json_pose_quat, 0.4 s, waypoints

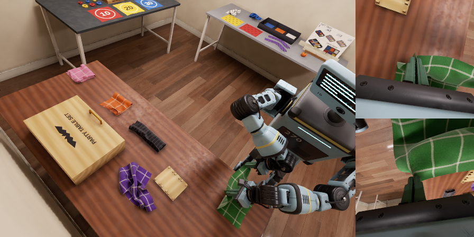R 390 -153 135, -1 -47 -88, 100 -1 -1, 2. L 595 -157 135, 1 -48 -88, -100 0 -1, 2. Base. Camera 1092 -286 1005, -57 -29 -76, -63 75 19
{"right": {"position": [0.390, -0.153, 0.135], "rotation": [0.170, 0.688, 0.683, -0.176], "gripper": 0.002}, "left": {"position": [0.595, -0.157, 0.135], "rotation": [0.171, 0.686, -0.685, 0.176], "gripper": 0.002}, "base": [0.000, 0.000, 0.000]}

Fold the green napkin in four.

{"right": {"position": [0.390, -0.152, 0.132], "rotation": [0.176, 0.688, 0.681, -0.178], "gripper": 0.001}, "left": {"position": [0.594, -0.155, 0.131], "rotation": [0.175, 0.685, -0.684, 0.178], "gripper": 0.004}}
